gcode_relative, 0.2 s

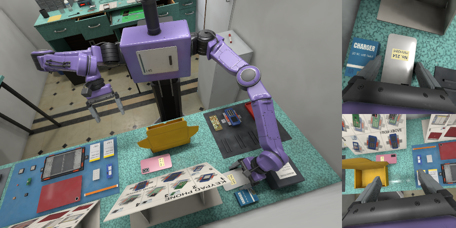R 419 -217 306, 48 13 -87, 26 -97 0, 94. L 655 314 18, 10 -46 -88, -98 -21 0, 88. Base. Camera 806 66 821, -57 -4 -82, 7 99 -10

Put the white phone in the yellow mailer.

T2 G91 G1 X0.0 Y0.0 Z0.0 A0.0 B0.0 C0.0 S48.0
